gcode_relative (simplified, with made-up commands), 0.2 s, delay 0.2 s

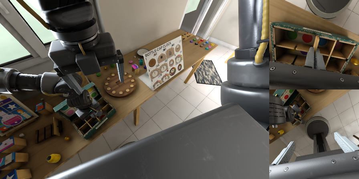R 316 5 445, 0 0 -100, 0 -100 0, 110. L 406 129 82, 0 0 -100, -48 88 0, 4. Base. Head -20 54. Camera 118 -25 659, 55 -20 -81, -34 -94 0

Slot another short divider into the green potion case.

T2 G91 G1 X-0.1 Y-0.6 Z-12.2 A0.0 B0.0 C0.0 S0.0
